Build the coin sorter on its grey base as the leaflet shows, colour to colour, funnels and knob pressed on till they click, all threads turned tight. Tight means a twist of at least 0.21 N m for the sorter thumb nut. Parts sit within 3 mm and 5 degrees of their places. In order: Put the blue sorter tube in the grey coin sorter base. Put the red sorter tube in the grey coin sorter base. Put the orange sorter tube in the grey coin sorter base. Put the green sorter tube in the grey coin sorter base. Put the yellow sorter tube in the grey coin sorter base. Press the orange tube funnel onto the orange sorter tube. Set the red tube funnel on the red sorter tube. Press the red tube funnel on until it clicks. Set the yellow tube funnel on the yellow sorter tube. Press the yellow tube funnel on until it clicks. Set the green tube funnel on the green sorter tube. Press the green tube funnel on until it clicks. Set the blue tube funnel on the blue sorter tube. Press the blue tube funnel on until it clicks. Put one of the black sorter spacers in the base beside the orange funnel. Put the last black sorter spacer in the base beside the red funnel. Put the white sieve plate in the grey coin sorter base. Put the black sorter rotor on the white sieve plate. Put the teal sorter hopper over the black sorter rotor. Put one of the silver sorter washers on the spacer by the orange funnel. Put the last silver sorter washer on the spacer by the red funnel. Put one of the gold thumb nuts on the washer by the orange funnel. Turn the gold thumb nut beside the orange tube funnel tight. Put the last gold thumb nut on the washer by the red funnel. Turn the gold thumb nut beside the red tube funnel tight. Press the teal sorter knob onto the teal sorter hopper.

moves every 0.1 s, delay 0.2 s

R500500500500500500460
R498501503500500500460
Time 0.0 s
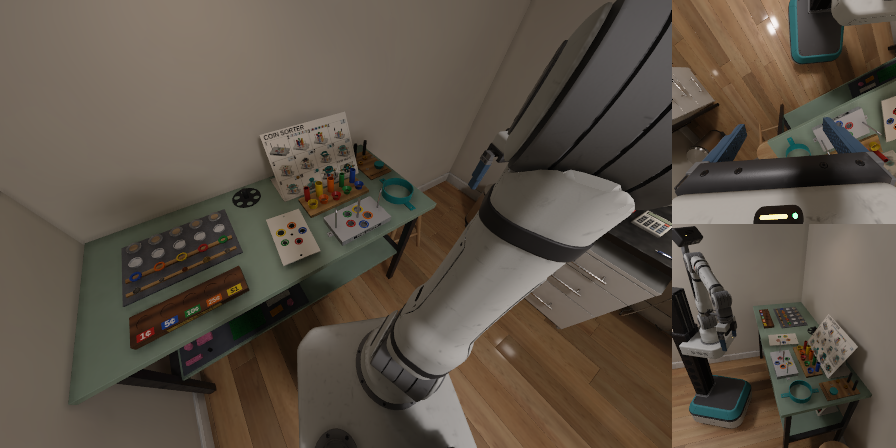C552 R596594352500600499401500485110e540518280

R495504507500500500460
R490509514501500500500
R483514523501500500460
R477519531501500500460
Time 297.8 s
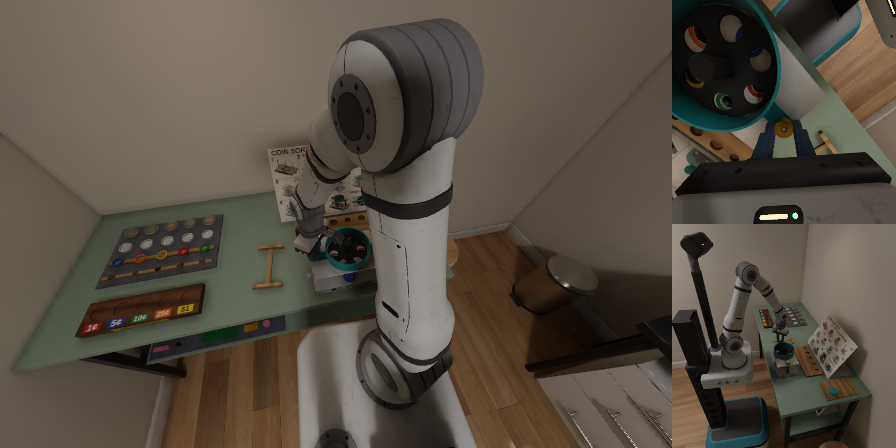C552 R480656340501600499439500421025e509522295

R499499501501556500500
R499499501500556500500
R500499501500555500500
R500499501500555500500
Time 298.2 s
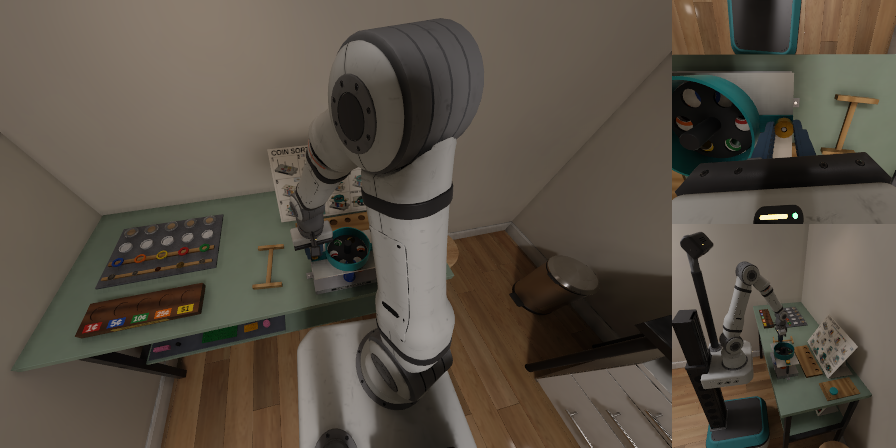C552 R480656340500600499402500479025e510522294

R500500501500556500500
R500500501500552499500
R500499501500536499500
R500499501500520500500
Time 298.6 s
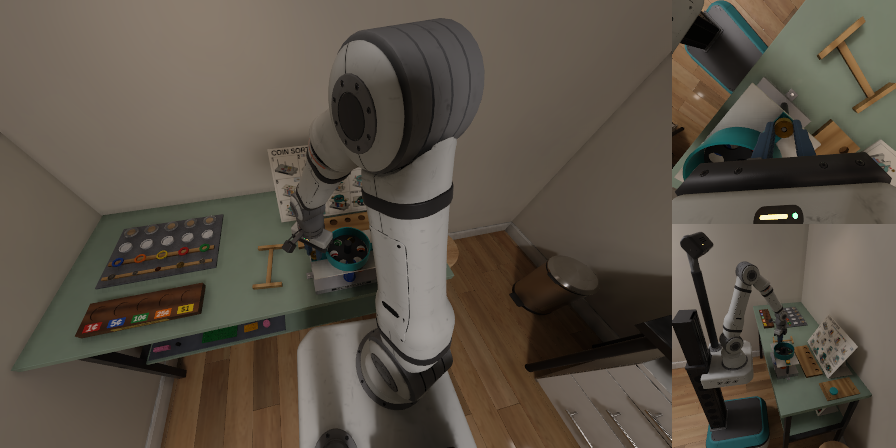C552 R480657340500600499418500557025e510522295

R500499501500513500500
R500499501500513500500
R500499501500513500500
R500499501500512500500
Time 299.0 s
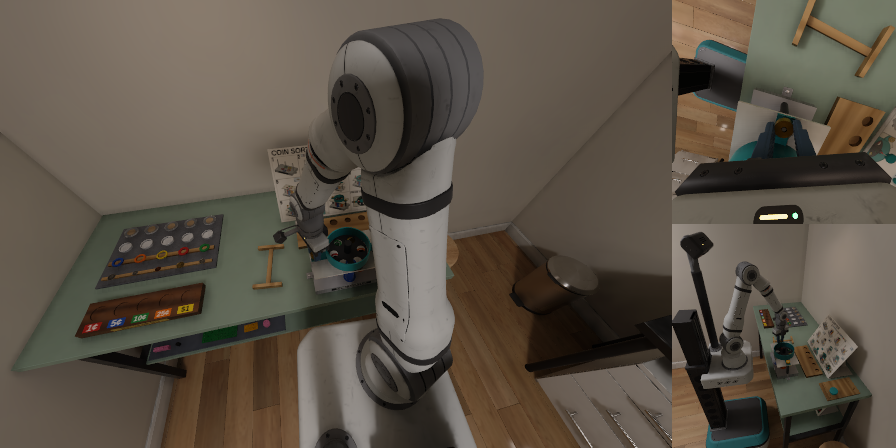C552 R480657340501600500447501585025e510522295

R500499501500512500500
R500499501500512500500
R500499501500509500500
R500499501500507500500
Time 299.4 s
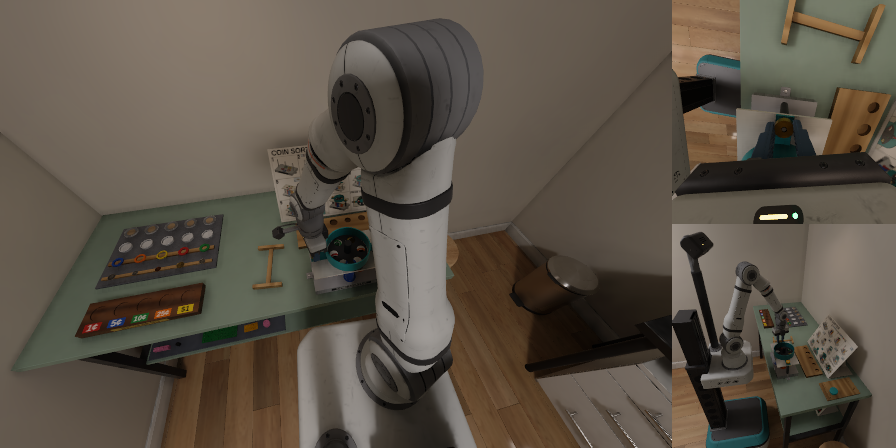C552 R480657340500600500462501592025e510522295

R500499501500506500500
R500499501500505500500
R500499501500505500500
R500499501500505500500
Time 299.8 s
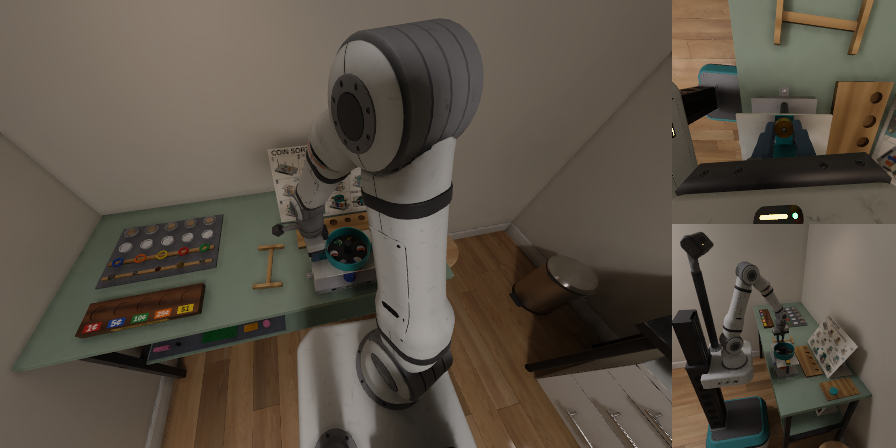C552 R480657340500600500469501595025e510522295

R500500500500499500500
hold
hold
hold
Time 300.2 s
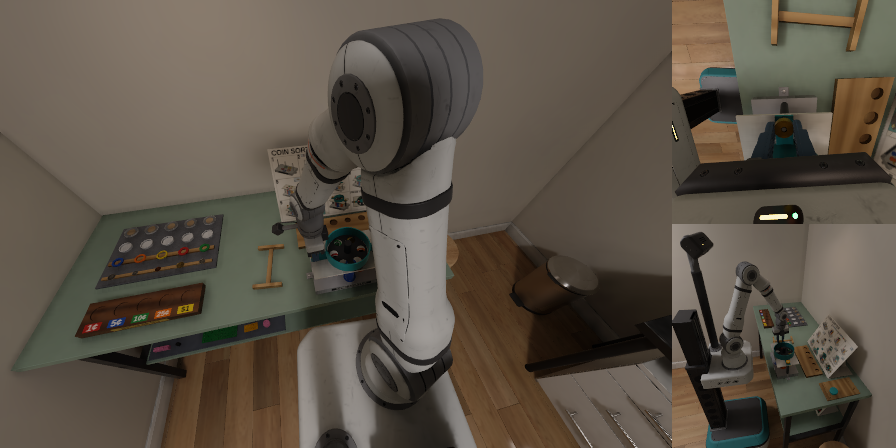C552 R480657340500600499471501596025e510522295

hold
R500500500500499500537
hold
hold
hold
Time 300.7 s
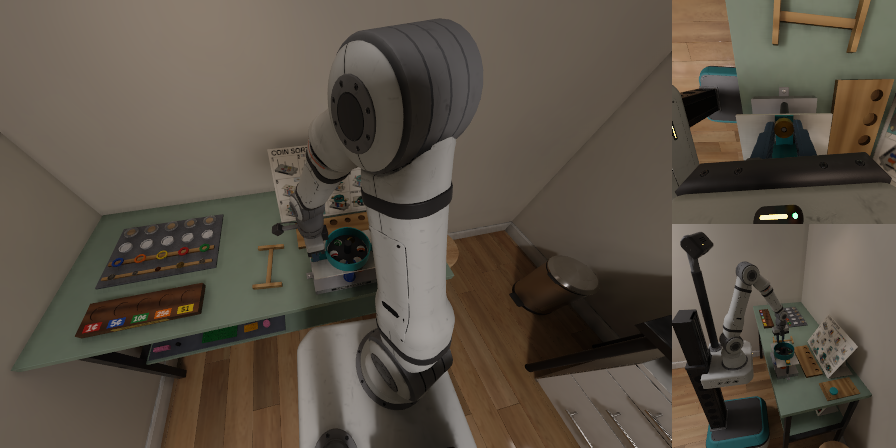C552 R480657340500600499471501596036e510522294

hold
hold
hold
hold
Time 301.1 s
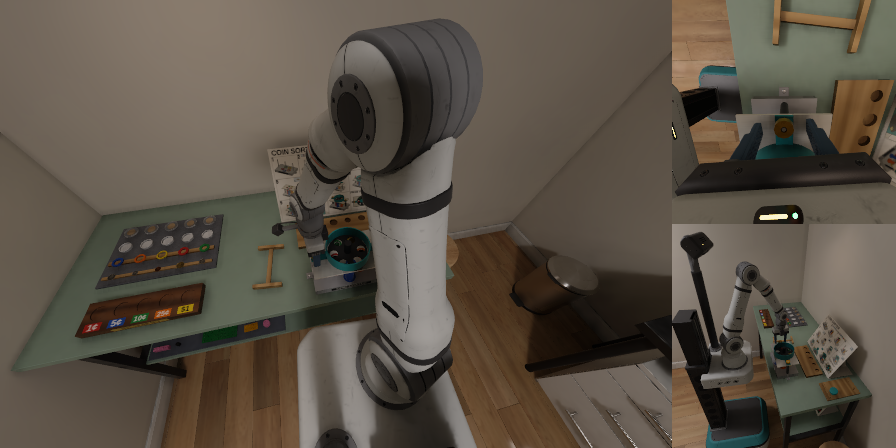C552 R480657340500600499470501596062e510522295

R500498500
R500493500
R501487502500499500500
R504481510500497500500
R508479521500495500500
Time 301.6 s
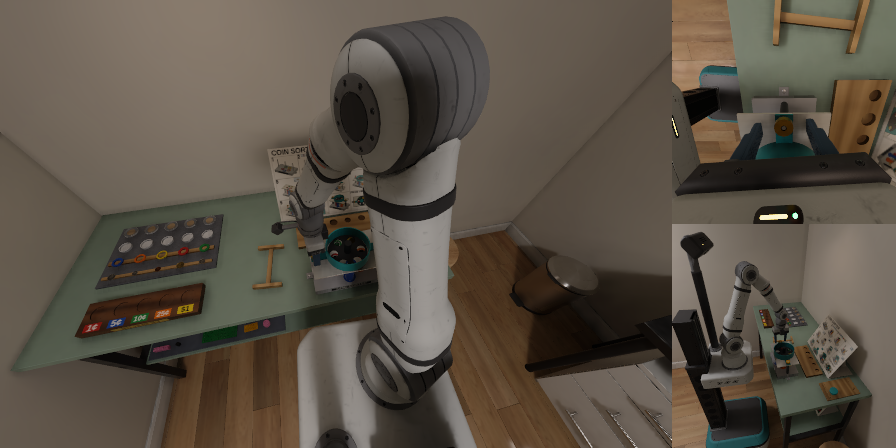C552 R480654340501600499470501595062e511521293

R514484536500492500500
R520491546500490500500
R528498548500489500500
R534500545500488500500
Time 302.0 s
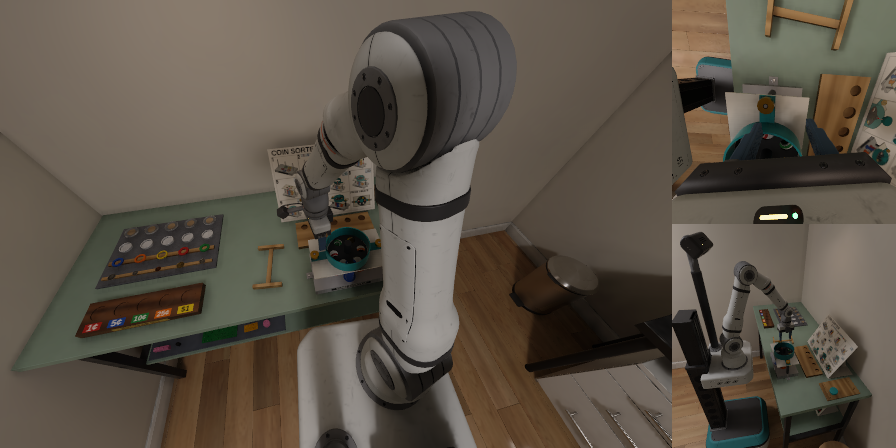C552 R485647352500600499461501592062e514521293

R539500542501488499500
R542500540501488499500
R544501537500489500500
R544501536500489500500
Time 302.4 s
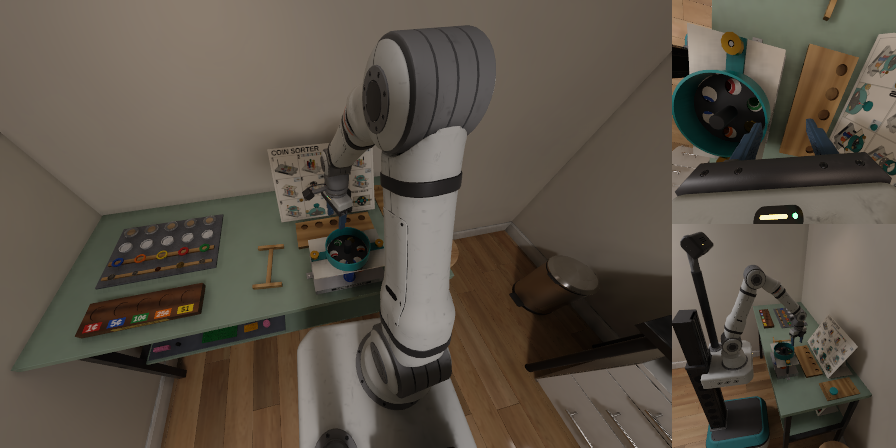C552 R502647372500600499444501583062e519525306

R545501535501488499500
R545500534501488499500
R546500533501489500500
R547501533500489500500
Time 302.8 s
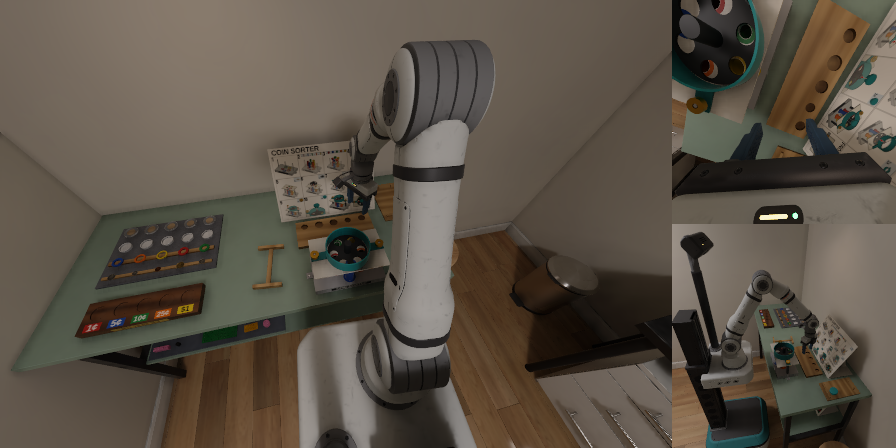C552 R522647387500600499431501572062e526530316

R547501533500488499500
R546500533501488499500
R546500532501489500500
R546501532500489500500
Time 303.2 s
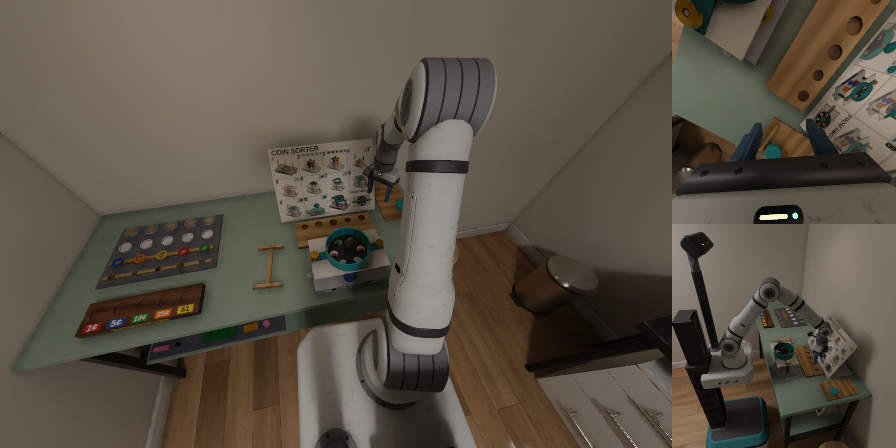C552 R539648400500600499421501561062e532534323

R546502533500489499500
R545506532501489499500
R540516528501489500500
R532527522500489500500
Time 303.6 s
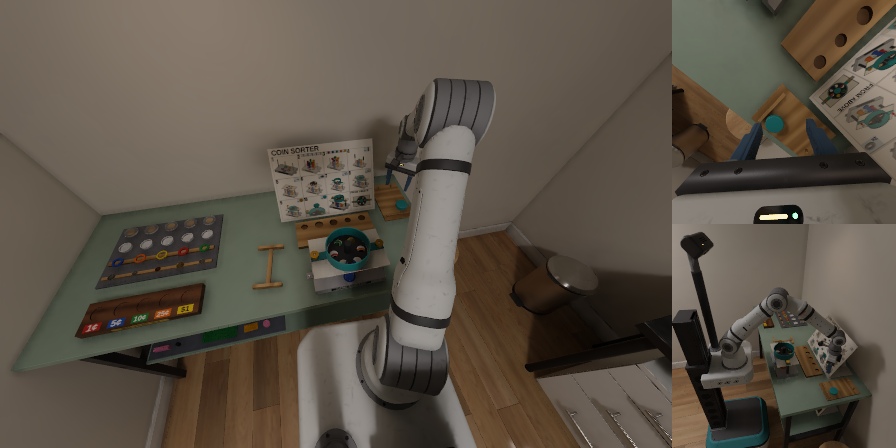C552 R562649415500600499411501545062e544546335

R518540513500489500500
R507546505501490499500
R501542501501493499500
R500533500501495500500
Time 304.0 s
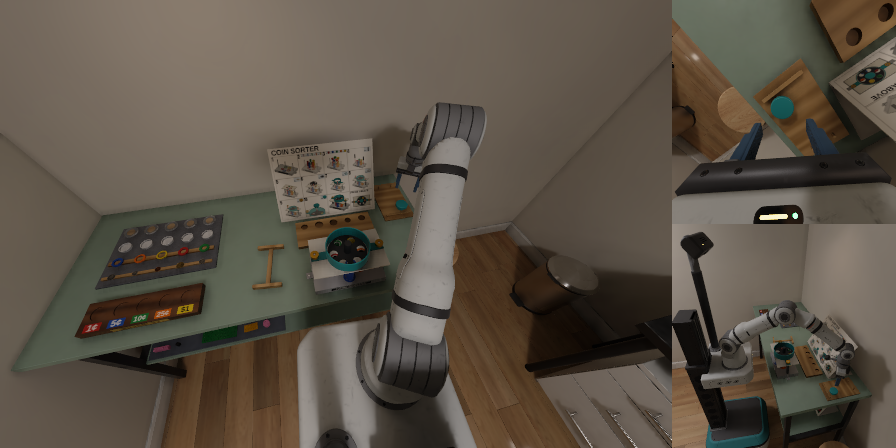C552 R571664421500600499405500530062e550558344

R499522500500497500500
R500513499500498500500
R500505500
hold
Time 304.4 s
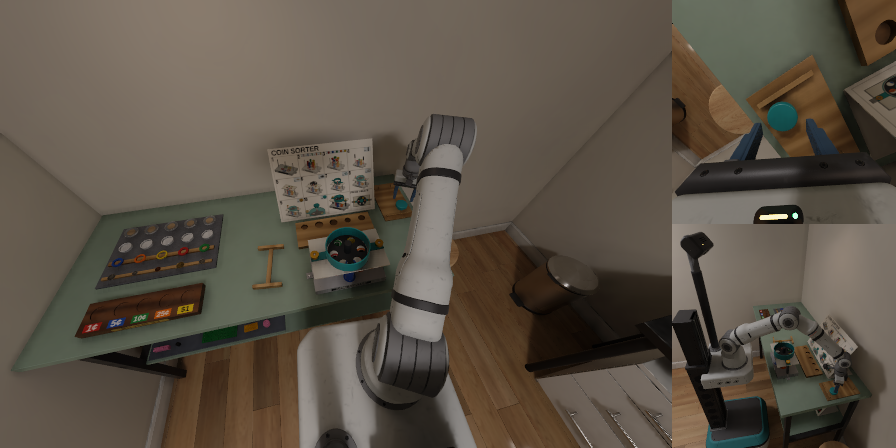C552 R571675421500600499403500524062e550563348

hold
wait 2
R500505499
R500510499
R501515500
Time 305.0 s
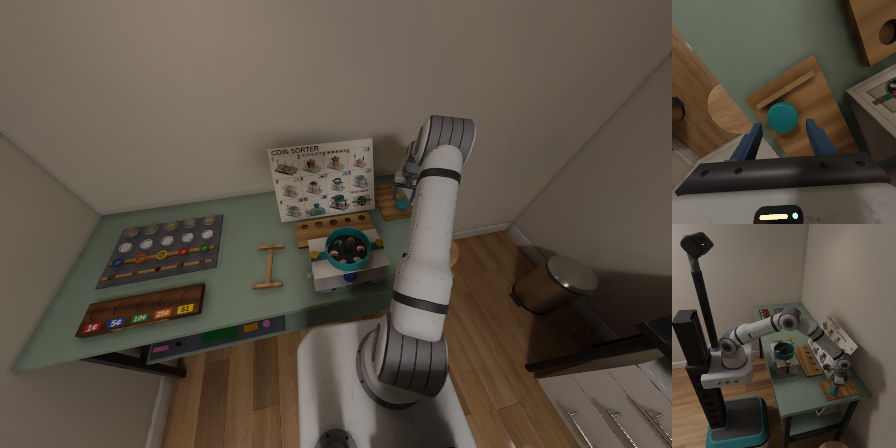C552 R571676421500600499403500524062e551564348

R501517500
R501514500
R500510500
R500504500
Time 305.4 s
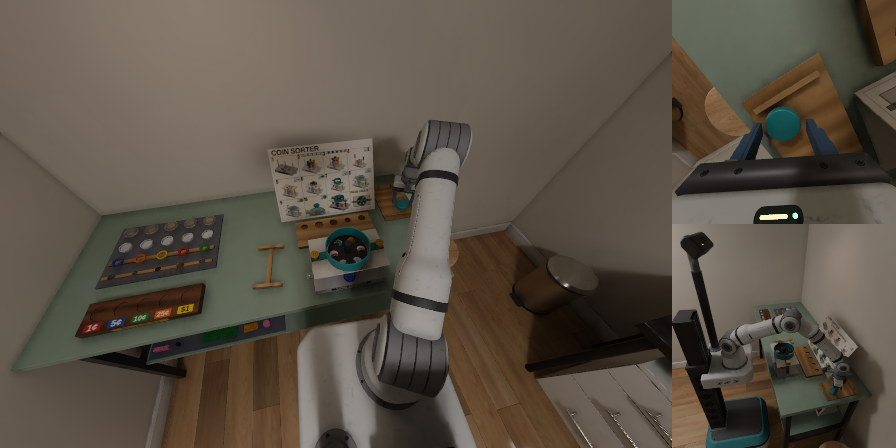C552 R571682421500600499403500524062e551567350

hold
hold
hold
R500500500500501500479
hold
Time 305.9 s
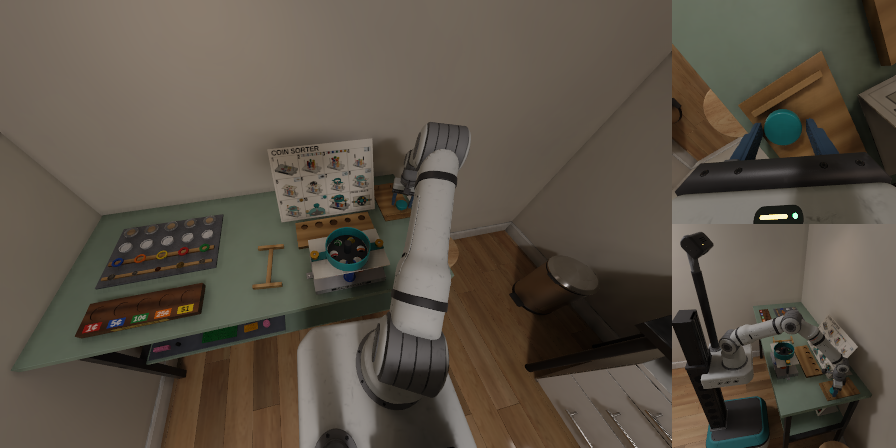C552 R571684421500600499403500524062e551568350

hold
hold
hold
hold
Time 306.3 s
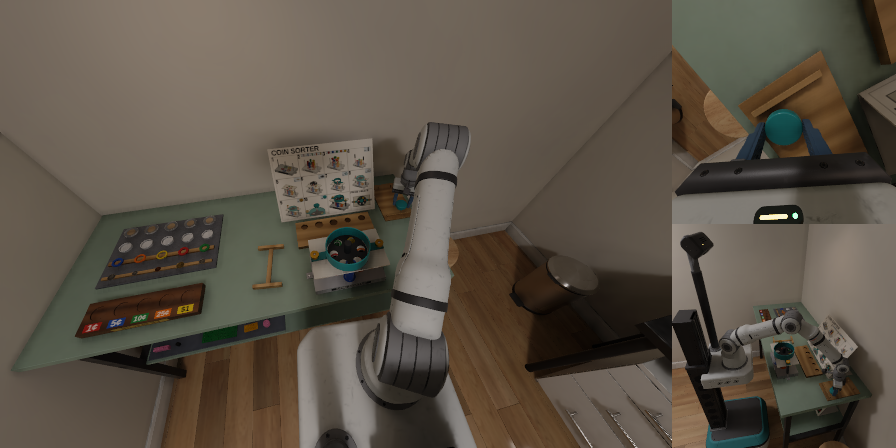C552 R571684421500600499403500525051e551568351

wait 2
R500494499500499500500
R498487497
R493477491500498500500
R486471483500497500500
R477469473500495500500
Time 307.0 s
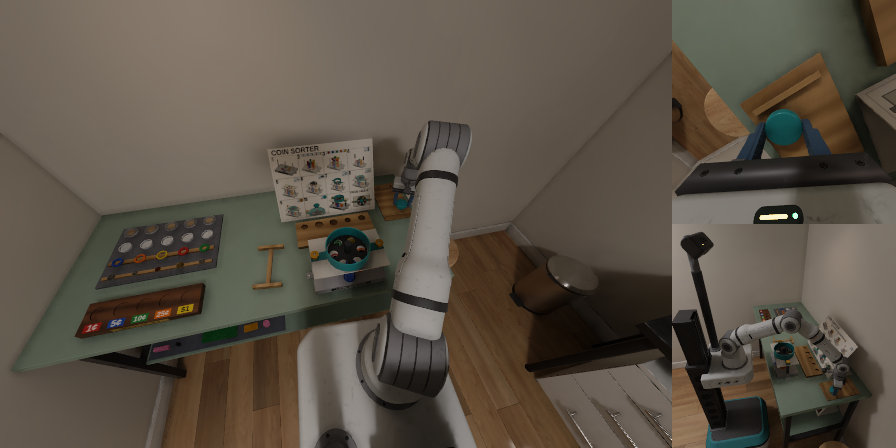C552 R570680420500600499403500524050e550564348

R470472465500494500500
R467475462500494500500
R467477460499494500500
R467478460499494500500
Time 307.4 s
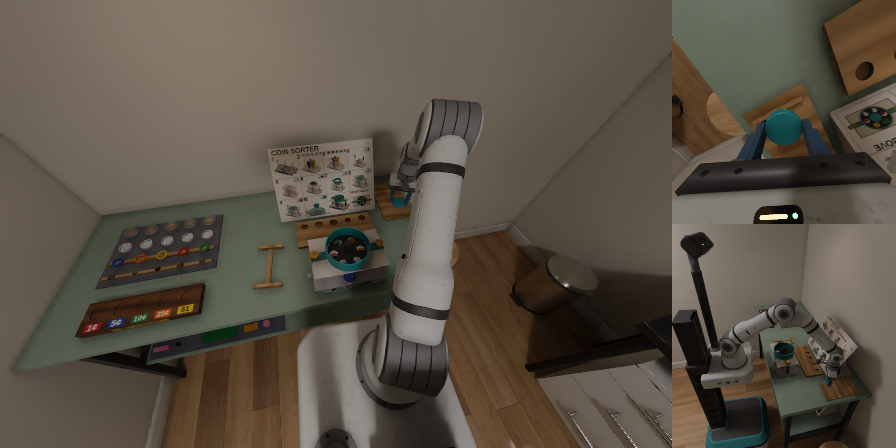C552 R562669410500600500402500518050e545552340

R466477460499494500500
R466477460499493501500
R466478460500493501500
R467478460500494500500
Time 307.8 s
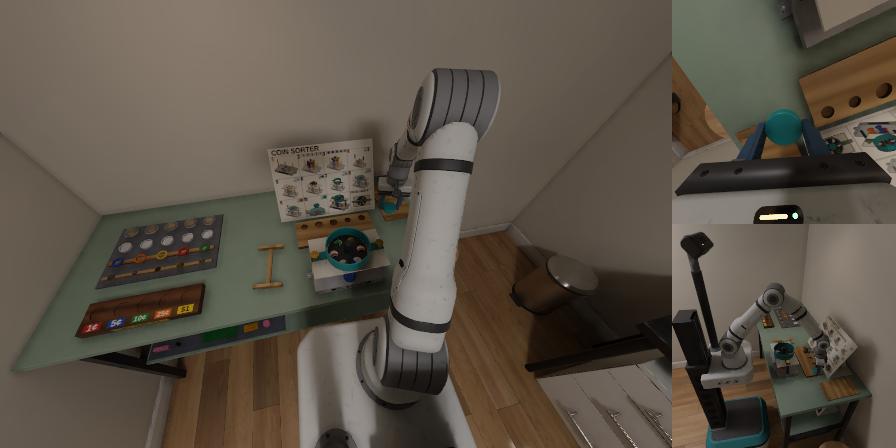C552 R547660394501600500400501509050e537537326

R467478460499494500500
R466478460499494500500
R466478461499494501500
R466477460499494501500
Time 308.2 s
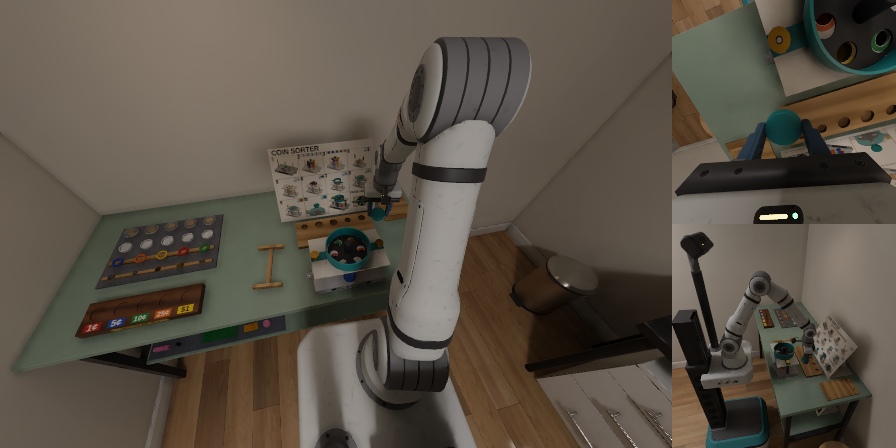C552 R531649374501600500400501498050e529524305

R467478461500494500500
R467481462500494500500
R469486464499494501500
R475496471499495501500
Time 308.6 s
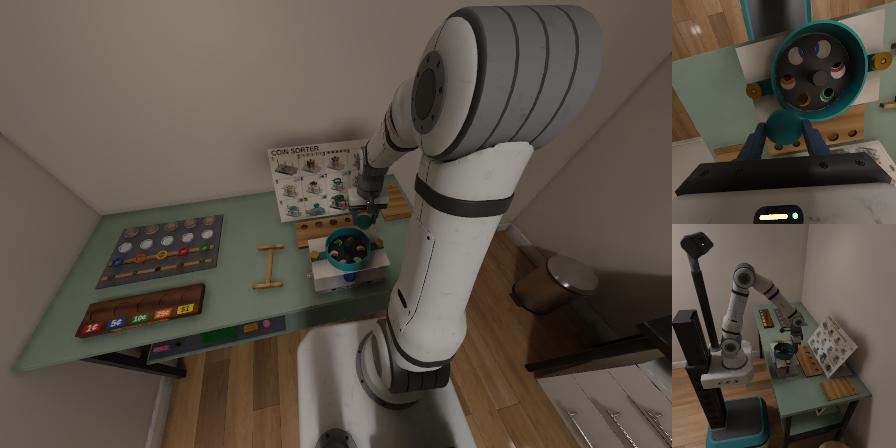C552 R518641360501600500400501490050e526519291

R482506479
R490511489499499500500
R496510497500499500500
R499506500
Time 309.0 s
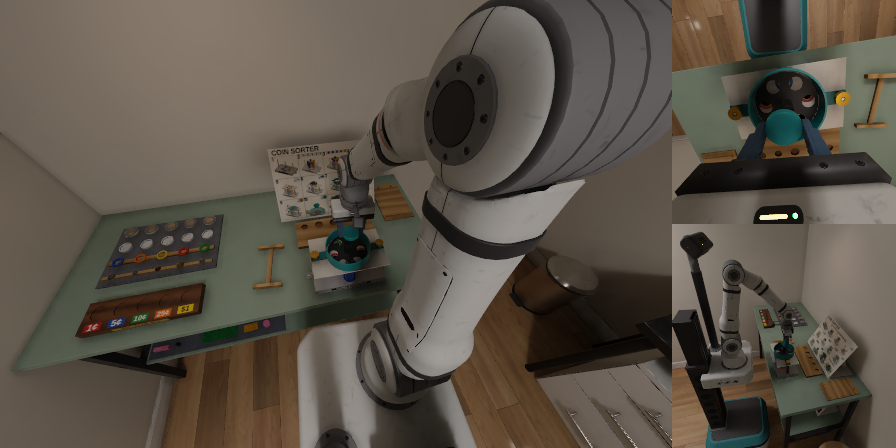C552 R507639346501600500401501483050e525517281

R500503500
hold
hold
hold
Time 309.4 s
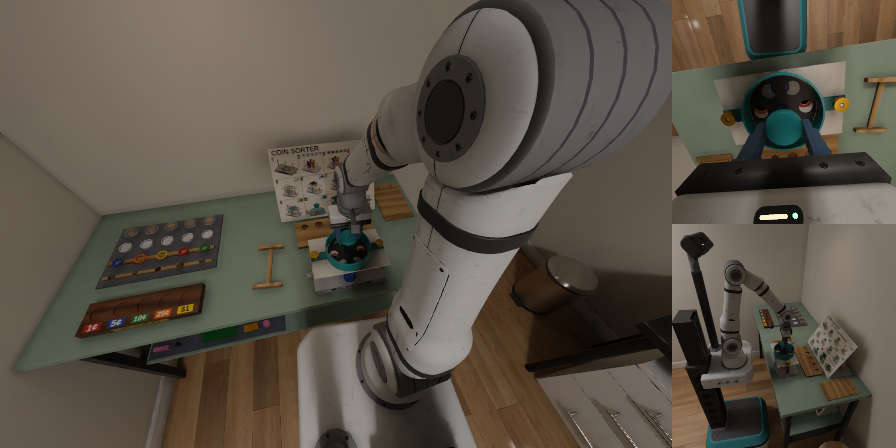C552 R507642346501600500402501483050e524517282

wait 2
R500501501
R500503501499500500500
R500505500
R500505500
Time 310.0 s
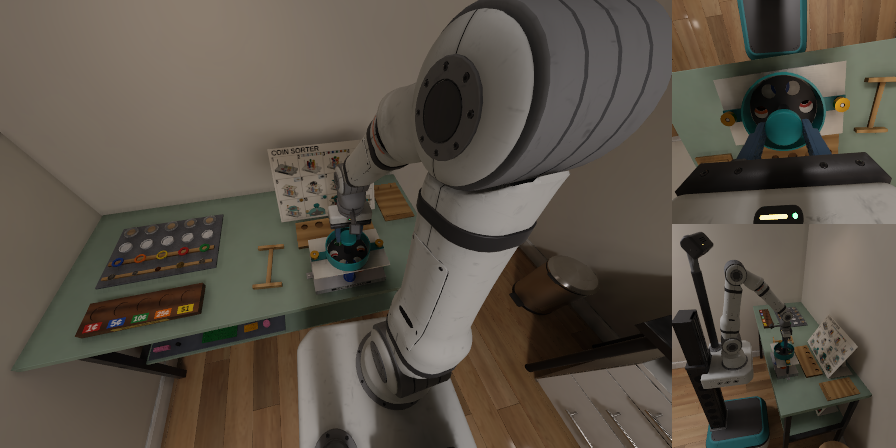C552 R507642346501600499402500483050e524518283

R500505500
R500505500
R500505500
R500504500
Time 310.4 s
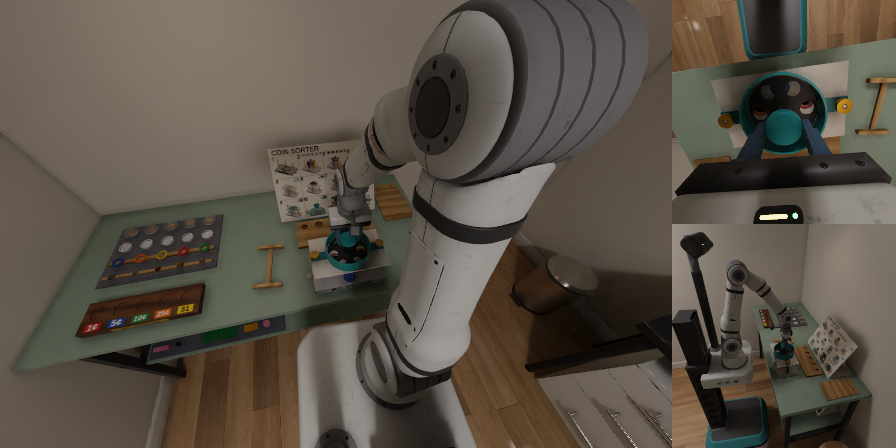C552 R507645346501600499402500483050e523518285

R500504500
R500505500
R500505500
R500507500
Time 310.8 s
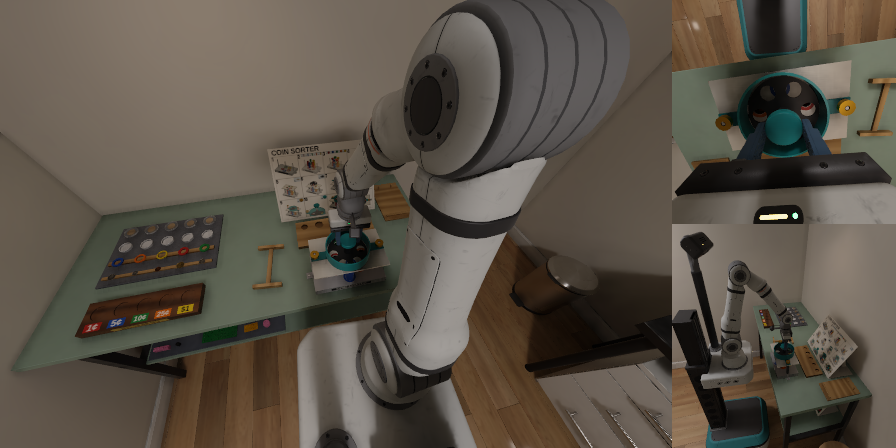C552 R507646346500600499402500483050e523518287

R500509500499500500500
R500511500
R500513500
R500513500
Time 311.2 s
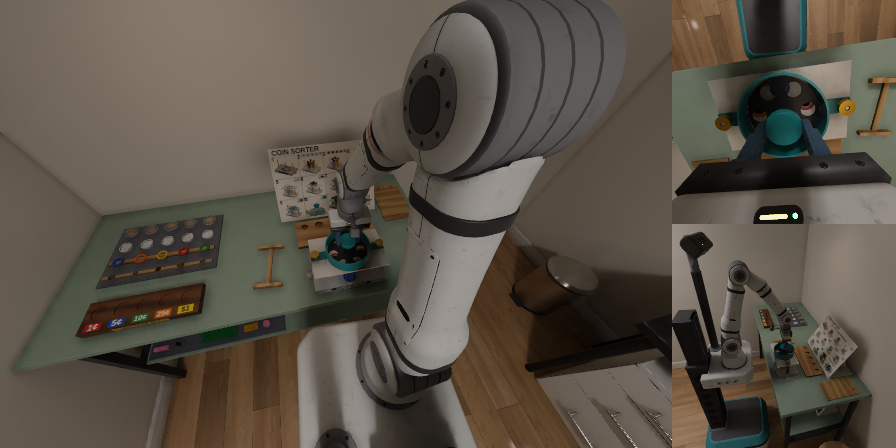C552 R506646347500600499402500483050e523518287

R500514500
hold
R500501502500500500500
R500501501
hold
